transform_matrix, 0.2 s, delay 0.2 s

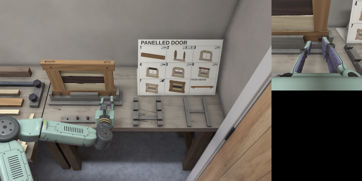R 784 -252 73, 94 -16 -30, -17 -99 -2, 32. Base. Camera 105 -246 1078, 58 -13 -81, -18 -98 2
matrix: 0.291 -0.171 0.941 0.784 -0.066 -0.985 -0.159 -0.252 0.954 -0.016 -0.298 0.073; gripper: 0.032
base: 0.000 0.000 0.000

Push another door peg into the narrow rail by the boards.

matrix: 0.566 -0.162 0.808 0.774 -0.116 -0.986 -0.117 -0.229 0.816 -0.027 -0.577 0.078
